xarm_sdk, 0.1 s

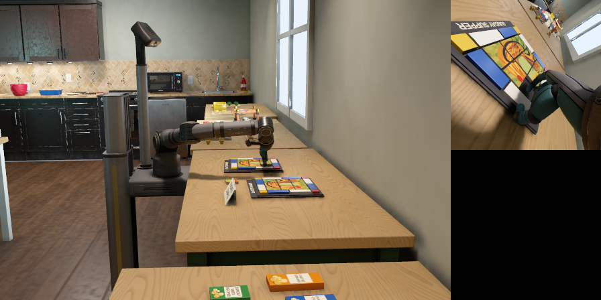R 502 -172 27, 8 -1 -100, 7 100 0, 20, tips 14 17 91, 14 62 91, 5 38 53. Base. Camera 259 -2117 476, 4 98 -19, 100 -4 -1
arm.set_servo_cartesian([501.5, -171.5, 26.6, -180.0, 4.8, 175.8])
arm.set_gripper_position(209)
arm.move_thumb(13.9, 17.4, 90.8)
arm.move_index(14.0, 61.8, 91.4)
arm.move_middle(5.4, 37.8, 53.3)
base.move(0.0, 0.0, 0.0)

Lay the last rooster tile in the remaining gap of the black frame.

arm.set_servo_cartesian([494.7, -180.5, 44.2, -179.8, 3.3, 167.3])
arm.set_gripper_position(348)
arm.move_thumb(13.0, 8.1, 91.5)
arm.move_index(13.2, 70.9, 92.3)
arm.move_middle(5.4, 36.1, 58.6)
base.move(0.0, -0.1, 0.0)
